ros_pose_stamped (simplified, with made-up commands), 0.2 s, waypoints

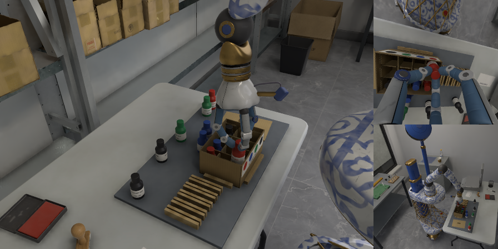R 391 97 691, -21 11 -97, 10 99 9, 15, tips 0 -16 145, 13 7 145, -13 8 145. Base. Camera 90 579 1147, 56 -59 -59, -73 -68 -3
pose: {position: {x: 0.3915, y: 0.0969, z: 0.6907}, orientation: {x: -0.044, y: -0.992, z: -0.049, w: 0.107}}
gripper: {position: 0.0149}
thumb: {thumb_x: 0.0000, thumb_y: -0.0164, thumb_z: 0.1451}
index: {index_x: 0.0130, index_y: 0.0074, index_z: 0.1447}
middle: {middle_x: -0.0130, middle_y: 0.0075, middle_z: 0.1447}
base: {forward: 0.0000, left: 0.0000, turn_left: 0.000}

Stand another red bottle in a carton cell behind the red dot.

pose: {position: {x: 0.3922, y: 0.0964, z: 0.6665}, orientation: {x: -0.044, y: -0.992, z: -0.052, w: 0.110}}
gripper: {position: 0.0002}
thumb: {thumb_x: 0.0000, thumb_y: -0.0087, thumb_z: 0.1417}
index: {index_x: 0.0039, index_y: 0.0023, index_z: 0.1403}
middle: {middle_x: -0.0040, middle_y: 0.0020, middle_z: 0.1395}
base: {forward: -0.0001, left: 0.0000, turn_left: 0.000}
